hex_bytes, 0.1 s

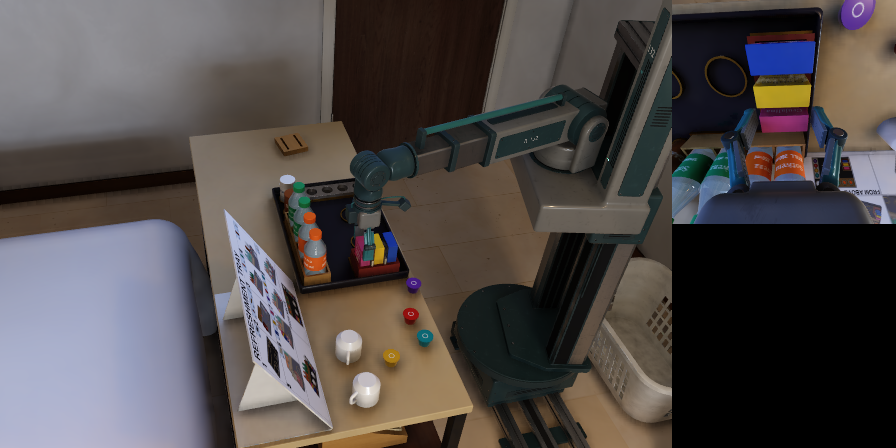R 109 1136 1230, 0 100 0, 24 0 -97, 68. Base. Camera 1225, 2 66 75, 100 -4 0

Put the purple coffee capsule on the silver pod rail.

82381D7638008008476F1800800800
